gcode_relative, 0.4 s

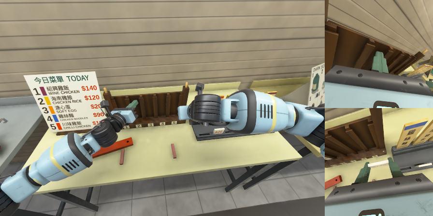R 530 -157 968, 64 0 -77, 0 -100 0, 51. L 632 71 964, 88 -46 -10, -40 -85 34, 0. Base. Head -7 44. Camera 172 -9 1364, 71 -8 -70, -11 -99 0

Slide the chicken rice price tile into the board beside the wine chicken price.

T1 G91 G1 X18.6 Y86.5 Z36.0 A-0.1 B0.2 C0.5 S39.8
